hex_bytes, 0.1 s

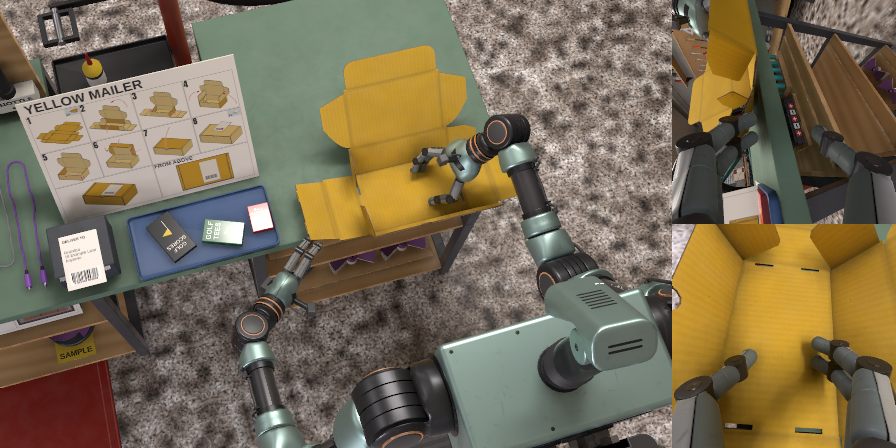R 257 1721 709, -57 81 -15, -37 -9 92, 59, tips 0 -39 145, 12 38 147, -12 38 146. L 6 1752 554, 48 36 80, -19 93 -31, 59, tips 0 39 146, 12 -38 146, -12 -37 147. Base. Camera 2583, 3 94 34, 100 -4 0

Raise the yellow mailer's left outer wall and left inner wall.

800800800800800800A6080080080080080080080080080080D75E81F6F38A1856867800800800800800800800800800800800800
